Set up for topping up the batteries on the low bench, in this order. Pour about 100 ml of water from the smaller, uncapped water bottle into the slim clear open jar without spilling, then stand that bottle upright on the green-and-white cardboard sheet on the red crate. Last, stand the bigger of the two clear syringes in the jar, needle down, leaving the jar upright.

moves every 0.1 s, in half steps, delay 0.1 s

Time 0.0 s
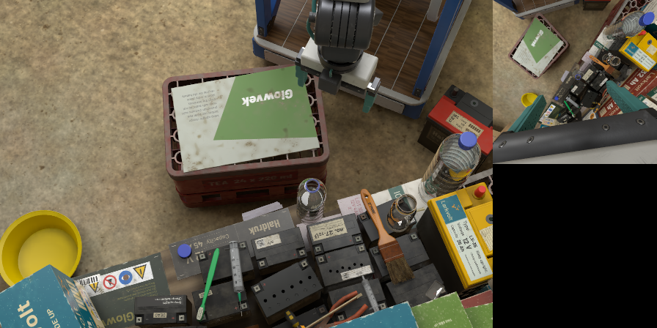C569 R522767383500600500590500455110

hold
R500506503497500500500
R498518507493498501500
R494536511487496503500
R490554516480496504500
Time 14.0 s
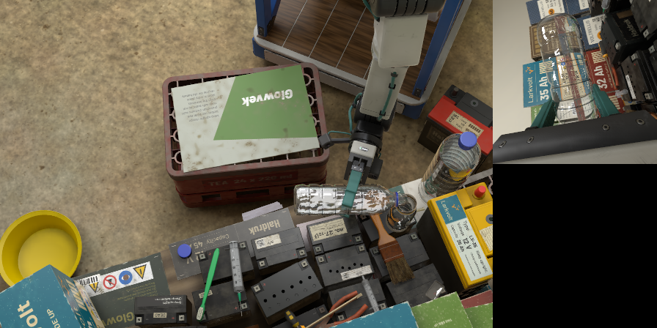C569 R530831349468500405499600500059

hold
hold
R500498500500500503500
R500498500501500502500
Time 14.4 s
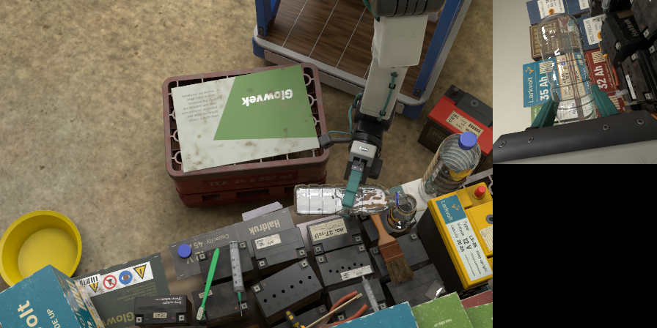C569 R530831349468500405499600500059

R500504500500500494500
R498510501499500487500
R498520501499500480500
R499524498499500477500
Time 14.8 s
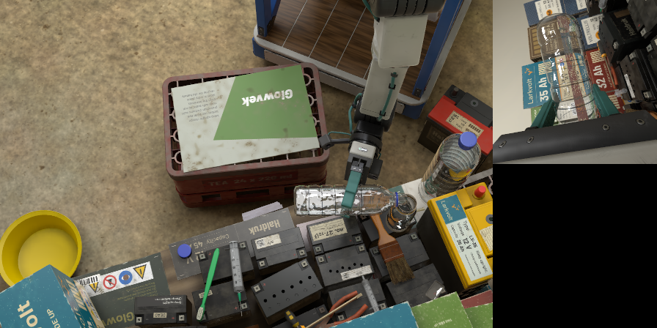C569 R530832349468501405503600500059

R500522500500500479500
R500516500501500483500
R500508500501500492500
R500502500500500497500
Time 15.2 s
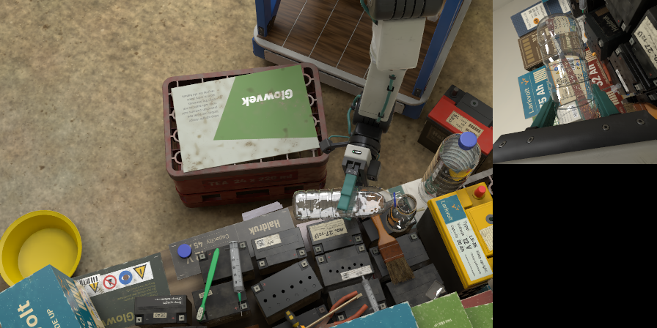C569 R530837349468506405519598500059

hold
hold
hold
hold
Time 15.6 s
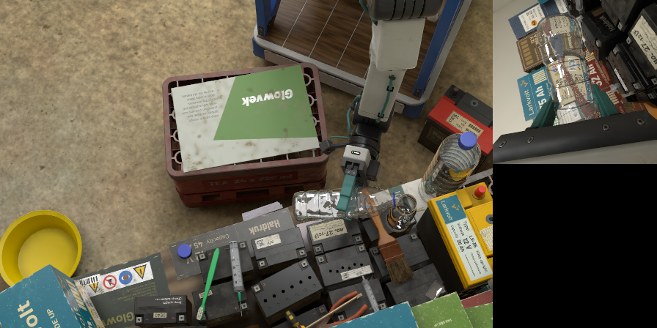C569 R530837349468507405521598500059

hold
R500498500499500496500
R497496500499500490500
R494494500500500479500
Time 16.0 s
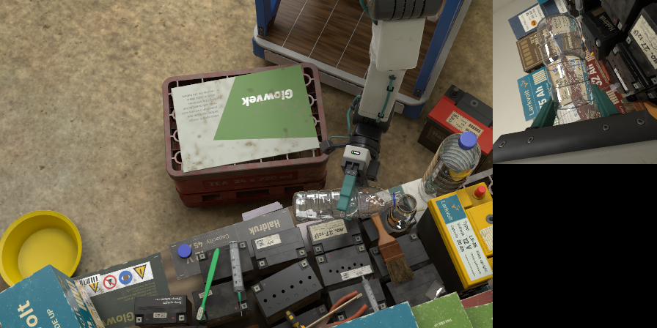C569 R530837349468507405522597500059

R493494501499500469500
R490494506498500464500
R486492512500500460500
R484492524500498457500
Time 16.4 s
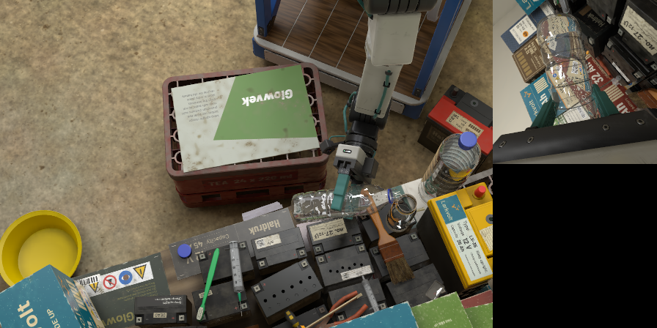C569 R528836350470513405543590499059

R482494540500498455500
R477496552500498455500
R476496558499498453500
R476496558500498452500
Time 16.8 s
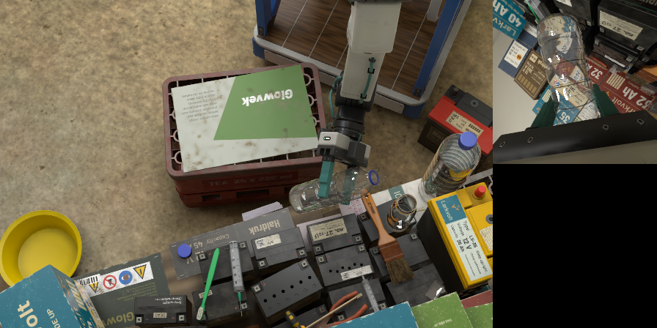C569 R524835358478523405572570500059

R475496559500498452500
R476496561499498453500
R476496561499498453500
R476498561500498455500
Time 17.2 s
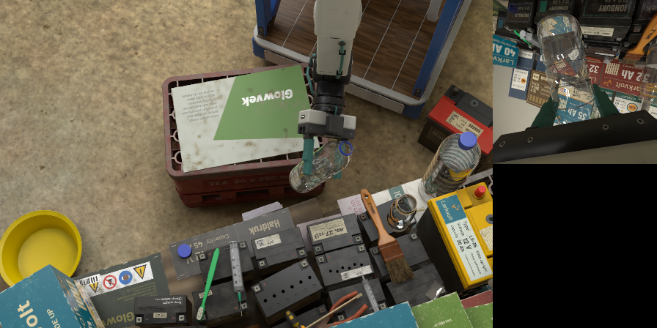C569 R519835371489529405592538501059

R472502562500496457500
R464516566500494466500
R455532573499494474500
R445548580501494486500
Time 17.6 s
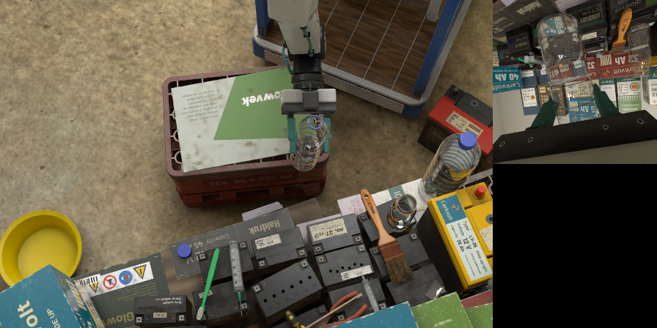C569 R512836385501531405600507503059

R436562585499492496500
R433568588500492500500
R433570588500492500500
R435570586500492500500
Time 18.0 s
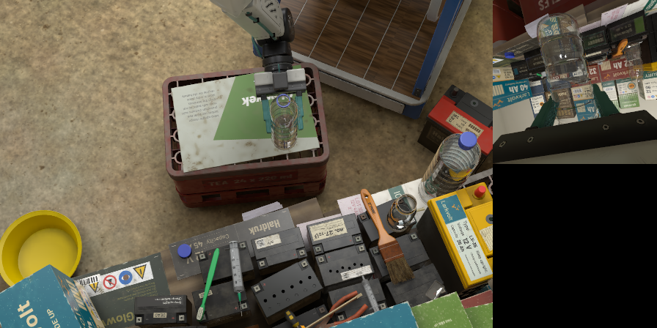C569 R499849403508531405600500509059

R436570582501492502500
R441570575501494502500
R449570569500496500500
R455570561
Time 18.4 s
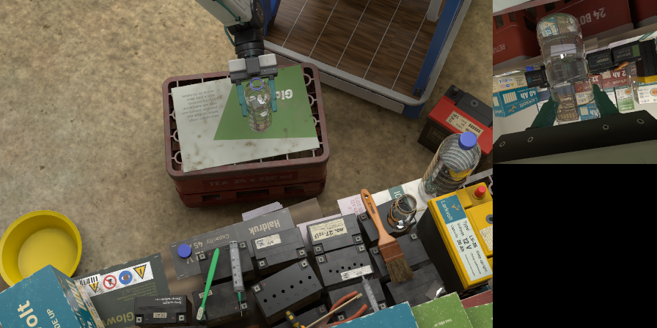C569 R485864421514530406599500515059

R461568550501498502500
R469564538
R478556527
R489540515502500499500
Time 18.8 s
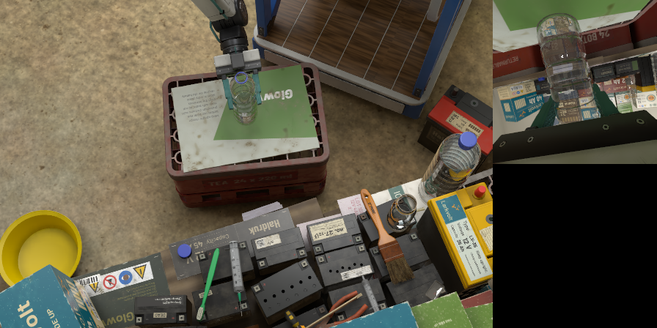C569 R477880432515530406599501516058

R495528507
R498516501
R500506500
hold
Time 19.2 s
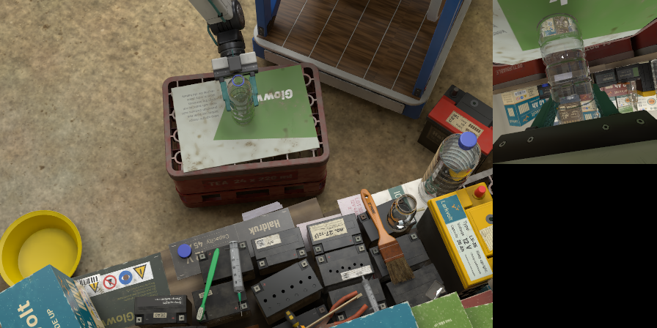C569 R475887434516531406599500516058

R500500500
hold
hold
R500500500500500500540
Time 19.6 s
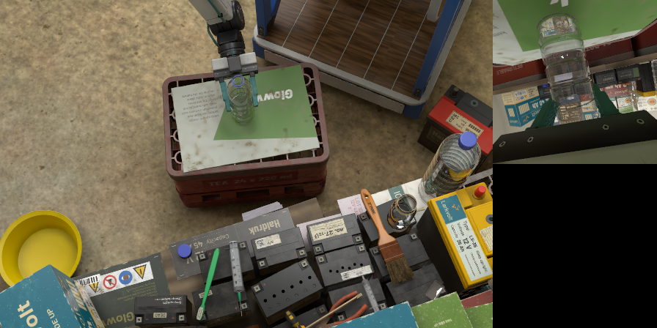C569 R475887434516531406599500516058

R500500500500500500540
R500500500500500500540
R500500500500500500540
R500500500500500500538
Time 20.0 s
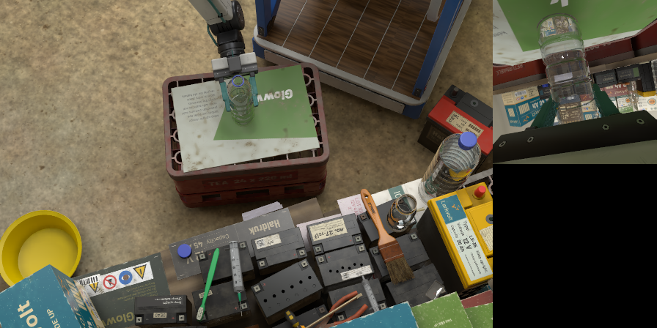C569 R475887434516531406599500516072

hold
hold
hold
hold
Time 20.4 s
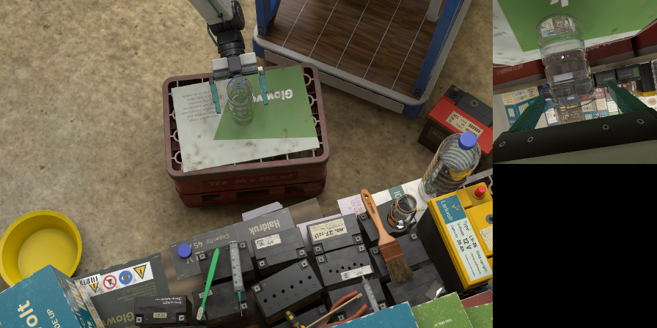C569 R475887434516531406599500516110

hold
hold
hold
R500490500
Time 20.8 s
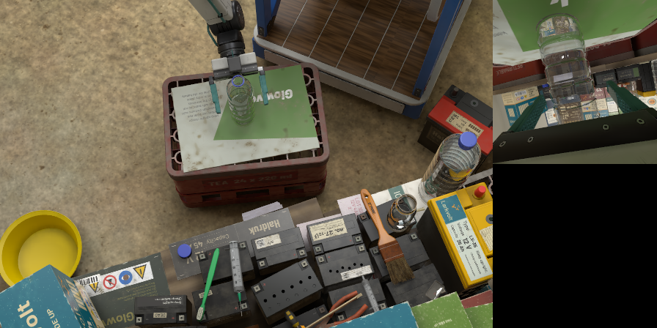C569 R475887434516531406599500516110

R500474500
R500452500
R502430499
R500410500
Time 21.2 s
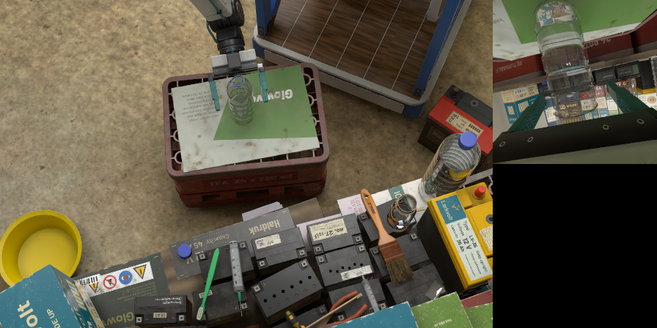C569 R475881434515531406599500516110

R500394500
R500386500
R500386497
R498396486500500500500
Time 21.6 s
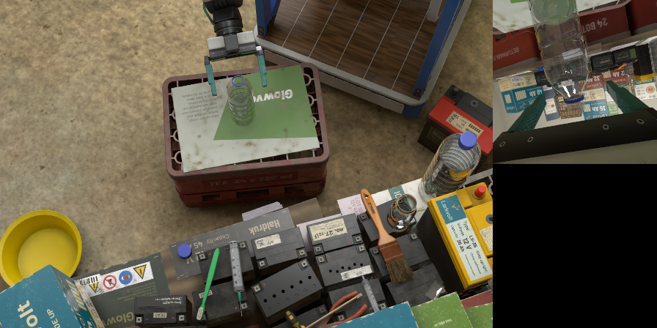C569 R475859434515531406599500516110

R498412467503500500492
R496440440506500500500
R495470415510500502483
R493492392513500502500
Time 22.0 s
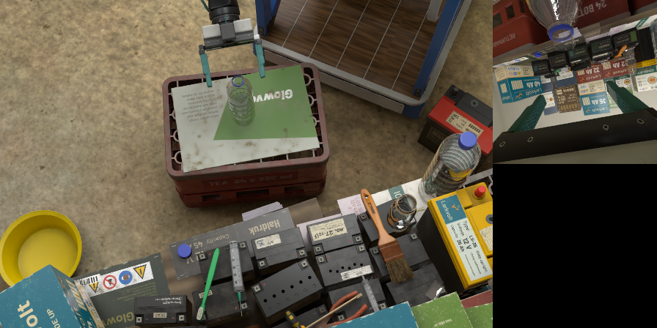C569 R474840427515534407599500516110

R491506380515502502475
R491512378515504502500
R491512378515504502492
R491512378515502502500
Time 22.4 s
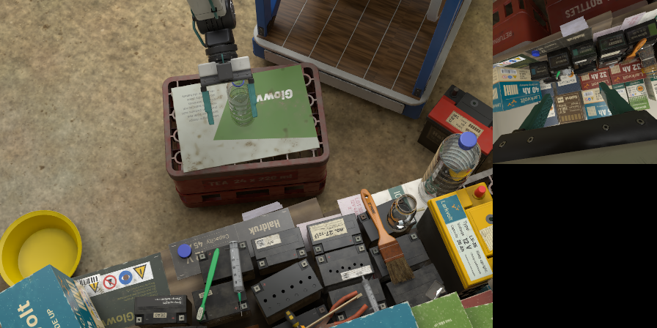C569 R473840401513544411599500515085

R491510378515502502492
R490510382515504502500
R491512386515504502493
R495516390515502502500
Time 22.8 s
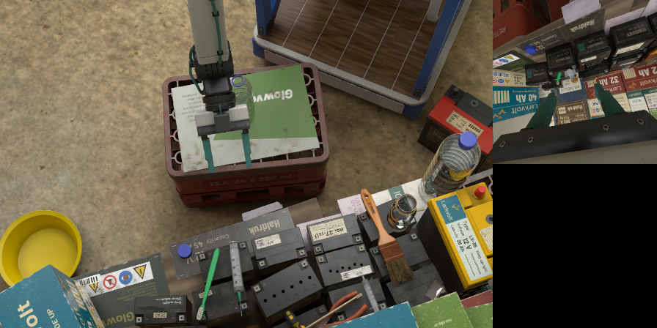C569 R471843374511555417599500513069

R499520398513502502496
R500522415510502502500
R503524434507502502500
R503518455504502502500
